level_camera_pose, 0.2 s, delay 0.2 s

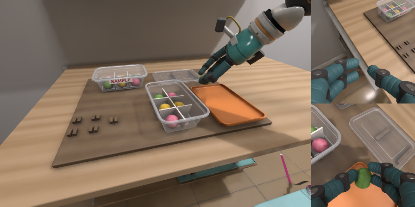R 145 161 358, -45 80 40, 43 -20 88, 16, tips 0 -16 144, 12 15 146, -12 17 147. L -373 60 154, 22 75 62, 94 1 -35, 12, tips 0 15 146, 12 -14 147, -12 -14 147. Base. Head -14 36. Camera 231, 0 59 81, 100 0 0
R536540340455580540543480588016t500500500i500500500m500500500 L407515289522575562594501465012t500500500i500500500m500500500 B500500500 E500500

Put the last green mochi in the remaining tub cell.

R529533328453580536536480591016t500500501i500501500m500498499 L407515288522575562594501465012t500499500i500501500m500501500 E500499
